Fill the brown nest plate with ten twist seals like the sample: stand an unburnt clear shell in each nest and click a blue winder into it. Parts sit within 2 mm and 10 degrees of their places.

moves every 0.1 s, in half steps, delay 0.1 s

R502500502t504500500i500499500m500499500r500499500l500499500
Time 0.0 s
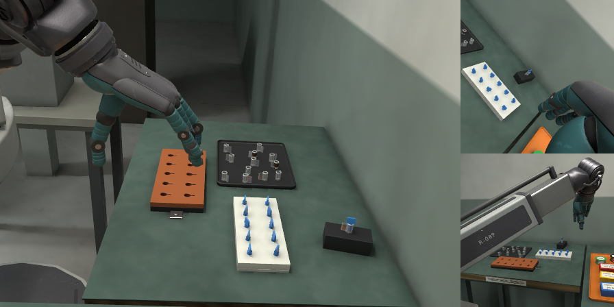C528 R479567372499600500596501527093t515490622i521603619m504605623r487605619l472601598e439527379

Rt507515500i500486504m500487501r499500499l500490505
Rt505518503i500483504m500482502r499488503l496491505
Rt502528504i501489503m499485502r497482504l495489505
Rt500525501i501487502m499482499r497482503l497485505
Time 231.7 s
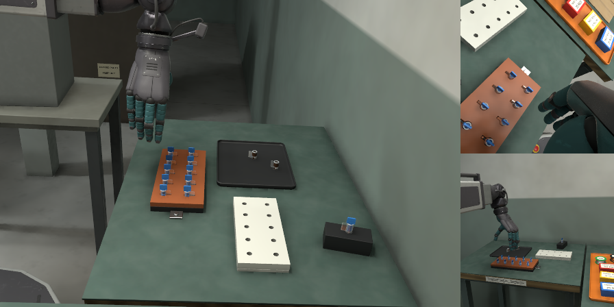C528 R471591455493592537501538407093t516494623i522604619m504601624r488598622l471593603e445533461

hold
hold
hold
hold
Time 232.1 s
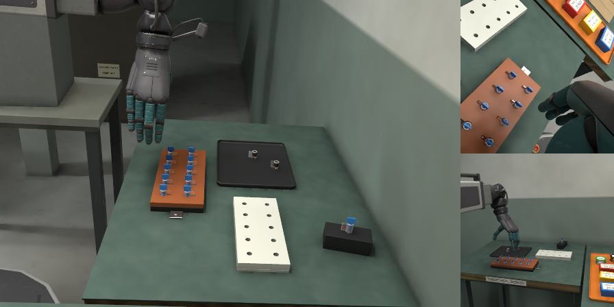C528 R471591455493592537501538407093t515490622i522604619m504605623r487605619l471601599e445533461

hold
hold
hold
hold
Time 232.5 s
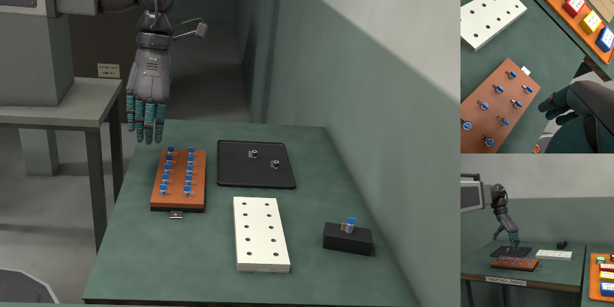C528 R471591455493592537501538407093t515490622i522604619m504605623r487605619l471602598e445533461

hold
hold
hold
hold
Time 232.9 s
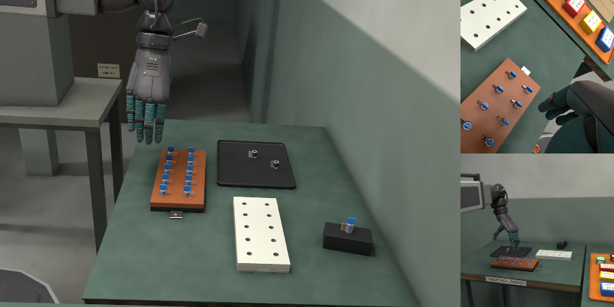C528 R471591455493592537501538407093t515490622i522604619m504605623r487605619l471602598e445533461

done
